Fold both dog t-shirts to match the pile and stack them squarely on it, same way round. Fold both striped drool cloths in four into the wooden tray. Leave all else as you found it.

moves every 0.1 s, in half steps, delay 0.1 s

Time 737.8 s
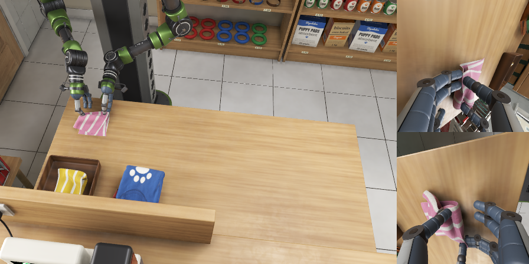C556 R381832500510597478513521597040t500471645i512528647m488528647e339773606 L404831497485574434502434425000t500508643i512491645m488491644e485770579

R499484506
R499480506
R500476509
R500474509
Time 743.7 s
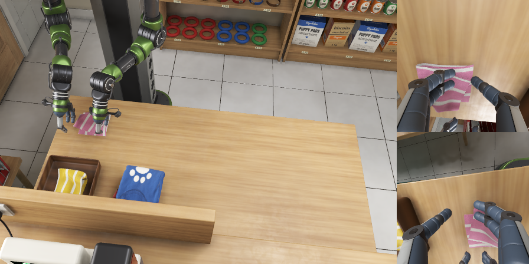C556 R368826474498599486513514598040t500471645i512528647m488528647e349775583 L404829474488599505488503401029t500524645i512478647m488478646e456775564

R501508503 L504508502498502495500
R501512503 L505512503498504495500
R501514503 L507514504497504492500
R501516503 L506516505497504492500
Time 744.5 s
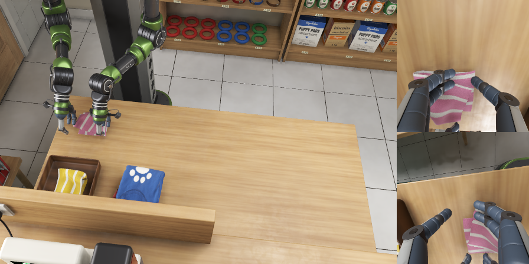C556 R368831475498599486513514598040t500471645i512528647m488528647e349775583 L405833475495600503485503401029t500524645i512478647m488478646e456775564

R501518503 L504512505497504492500
R501516503 L504510505
R501514503 L503506504498502495500
hold
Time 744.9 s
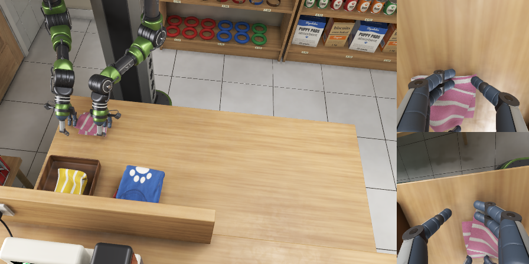C556 R368834475498599486513514598040t500471645i512528647m488528647e349775583 L406835476499600502483502401029t500524645i512478647m488478646e456775564

R502506501
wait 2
R499502502 Lm500499501
R500502504
R499502506
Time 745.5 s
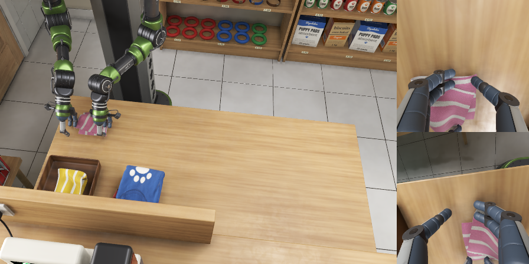C556 R368834475499599486513514598040t500471645i512528647m488527646e349775583 L406835476501600502483502401028t500524645i512478647m488479646e456775564

R498502508m500501501 Lm500498501
R497502510m500502501
R496502512
R497502514
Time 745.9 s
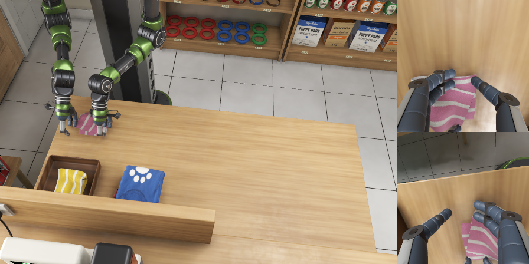C556 R368835476499599486513514598039t500471645i512528647m488526646e349775584 L406835476500600502483502401028t500524645i512478647m488478647e456775564

R496502516m500504501
R497502519m500505501
R496500520 Lm500498500
R495502522
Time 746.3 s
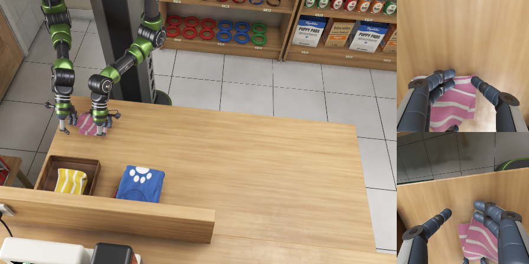C556 R367835477499599486514514598039t500471645i512528647m488526646e349775586 L406835476500600502483502401029t500524645i512478647m488478647e456775564

R495502522m500505502
R495502522m500505502
R495502522 Lm500498501
R494502524m500506501
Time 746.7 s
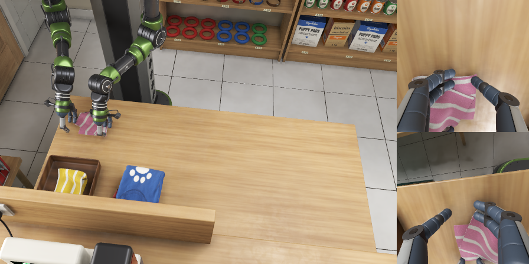C556 R367834480499599486514514598040t500471645i512528647m488527647e348775588 L406835476501600502483502401029t500524645i512478647m488478646e456775564

R495502522
R495502522 Lm500497501
R495502522
R496502520
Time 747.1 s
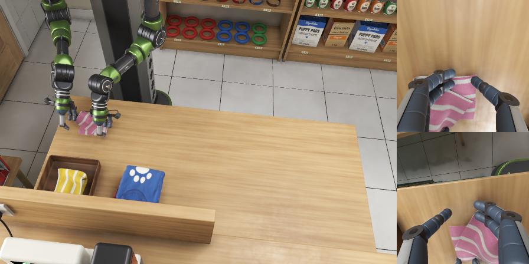C556 R366834483499599486514514598041t500471645i512528647m488528647e347775591 L406835476501600502483502401029t500524645i512478647m488478646e456775564

R496502520
R495502518
R496504516
R497504514m500504501
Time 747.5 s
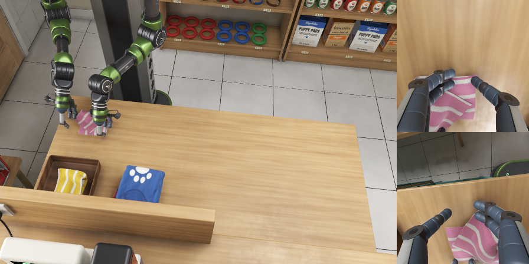C556 R365834486499599486514514598041t500471645i512528647m488529647e347775594 L406835476501600502483502401029t500524645i512478647m488478646e456775564

R497504514
Rm500504501
R497502510
hold
